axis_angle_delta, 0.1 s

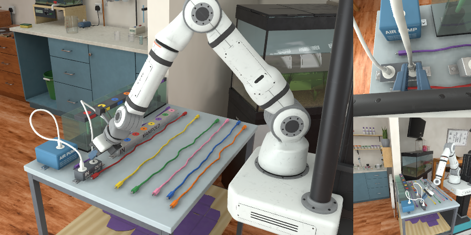R 673 232 63, 66 1 -75, 0 -100 -2, 14. Camera -60 984 671, 44 -79 -42, -87 -50 2

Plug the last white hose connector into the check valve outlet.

position: 0.0 -0.1 -0.5; rotation: 0.03 -0.14 -0.99 0.5; gripper: 0.0
